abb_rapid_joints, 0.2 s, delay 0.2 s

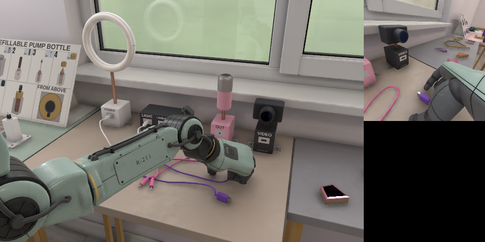R joints -35 5 86 -14 -47 62, 568 334 17, 11 47 -88, 98 -20 1, 45, tips 24 11 149, 20 99 150, 8 52 83, -13 49 73. Torso joints 707. Base. Camera 313 -322 514, 17 88 -44, 98 -19 -1
MoveAbsJ [-34.7,4.9,86.0,-14.2,-46.6,61.8], vmax, fine, tool0;
g_MoveTo 45.0;
Set_thumb [24.3,11.3,149.1];
Set_index [20.0,98.5,149.7];
Set_middle [8.2,52.2,83.0];
Set_ring [-13.3,49.3,73.3];
Set_torso [707.0];
Set_base [0.0,0.0,0.0];

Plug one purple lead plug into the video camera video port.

MoveAbsJ [-36.8,5.7,89.4,-19.1,-55.8,66.6], vmax, fine, tool0;
g_MoveTo 48.0;
Set_thumb [19.5,10.5,148.9];
Set_index [19.5,101.4,149.8];
Set_middle [8.2,52.2,89.1];
Set_ring [-13.2,48.1,79.6];
